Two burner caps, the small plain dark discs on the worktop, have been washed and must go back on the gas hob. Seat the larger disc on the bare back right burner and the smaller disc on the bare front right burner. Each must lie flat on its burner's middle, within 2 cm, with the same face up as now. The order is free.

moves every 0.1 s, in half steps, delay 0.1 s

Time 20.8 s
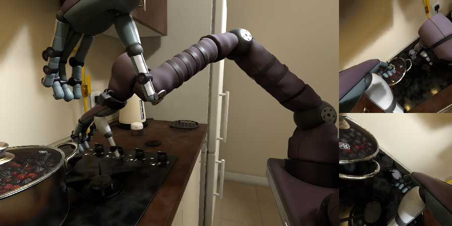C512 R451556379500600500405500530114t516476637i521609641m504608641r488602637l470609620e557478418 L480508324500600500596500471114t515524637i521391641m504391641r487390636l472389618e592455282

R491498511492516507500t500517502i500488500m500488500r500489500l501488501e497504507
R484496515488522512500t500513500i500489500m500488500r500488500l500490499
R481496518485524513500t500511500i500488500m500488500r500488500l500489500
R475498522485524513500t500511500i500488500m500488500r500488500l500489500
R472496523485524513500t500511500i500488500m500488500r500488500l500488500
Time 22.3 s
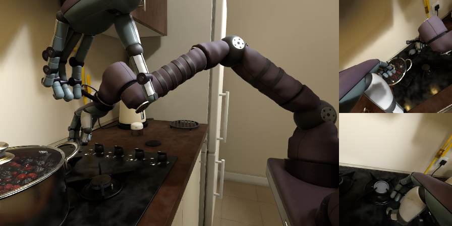C512 R431555390471594480430493571025t515520640i521560641m504560641r488560636l473563621e553484418 L480508324500600500596500471114t515524637i521391641m504391641r487390636l472389618e592455282

R462498527487524514500t500510499i500497499m500498499
R464502526487524514500t499500501i500504501m500502500
R465504524485526513500
R470510522485526513500i500503501
R477514518487526514500
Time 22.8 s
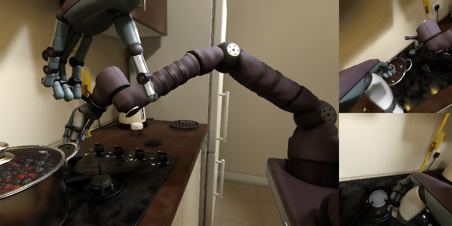C512 R422555395459588478444495583018t515526639i521559640m504559640r488560636l473563621e549489416 L480508324500600500596500471114t515524637i521391641m504391641r487390636l472389618e592455282

R484520515487524514500t500499500
R491520509488522512500
R498522505489518510500
R502520501492512507500
R502516501
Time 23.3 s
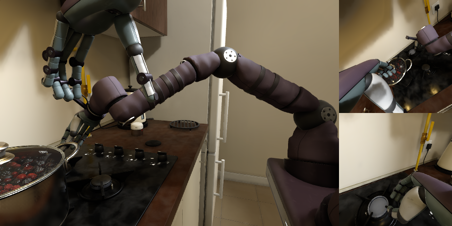C512 R418559398448582477459499591020t515525640i521559641m504559640r488560636l473563621e547493414 L480508324500600500596500471114t515524637i521391641m504391641r487390636l472389618e592455282

hold
hold
hold
hold
R504514502e494510504
R504530502e491516505
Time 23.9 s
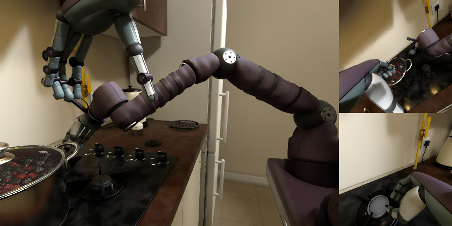C512 R418561398446581478462500592020t515525640i521559641m504559640r488560636l473563621e546494413 L480508324500600500596500471114t515524637i521391641m504391640r487390636l472389618e592455282

R504542502e488522503
R502544501
R502540501
R504532502
R504520502
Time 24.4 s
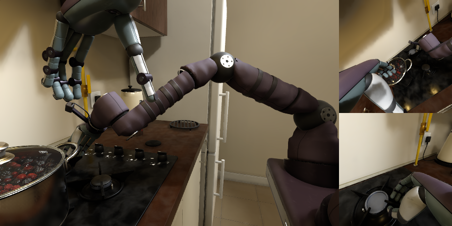C512 R418569398446581478462500592020t515525640i521559641m504559640r488560636l473563621e545497414 L480508324500600500596500471114t515524637i521391641m504391641r487390636l472389618e592455282

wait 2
Rr500501500
R502500501
hold
Rt503520496i500488495m500493500r500500501l499494501
Rt504525492r499494501
